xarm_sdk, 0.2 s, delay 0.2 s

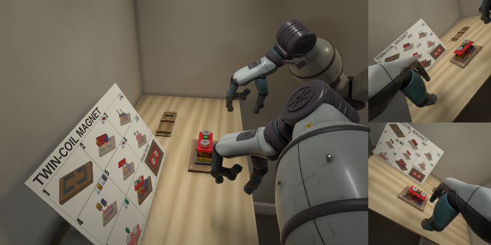R 524 -258 178, 1 0 -100, 99 16 1, 39, tips 21 17 153, 21 99 155, 9 54 93. L 520 59 154, 1 0 -100, -98 18 -1, 29, tips 22 -24 154, 22 -92 155, 9 -54 92. Base. Camera 523 478 570, 22 -81 -54, -96 -27 0
right.set_servo_cartesian([524.1, -257.8, 178.2, 179.2, 0.0, 99.0])
right.set_gripper_position(281)
right.move_thumb(21.4, 17.0, 153.3)
right.move_index(21.1, 99.2, 155.0)
right.move_middle(8.7, 54.3, 92.9)
left.set_servo_cartesian([520.2, 58.8, 153.8, -179.7, 0.0, -100.2])
left.set_gripper_position(206)
left.move_thumb(21.8, -23.7, 153.5)
left.move_index(21.7, -91.8, 154.8)
left.move_middle(8.7, -54.1, 92.4)
base.move(0.0, 0.0, 0.0)

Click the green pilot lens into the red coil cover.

right.set_servo_cartesian([522.0, -259.0, 177.2, 179.5, 0.1, 99.0])
right.set_gripper_position(283)
right.move_thumb(21.6, 16.7, 153.3)
right.move_index(21.1, 99.4, 155.0)
right.move_middle(8.7, 53.9, 92.1)
left.set_servo_cartesian([520.1, 59.0, 153.6, -179.7, 0.1, -100.2])
left.set_gripper_position(210)
left.move_thumb(21.9, -23.6, 153.5)
left.move_index(21.5, -91.4, 154.8)
left.move_middle(8.6, -54.7, 91.9)
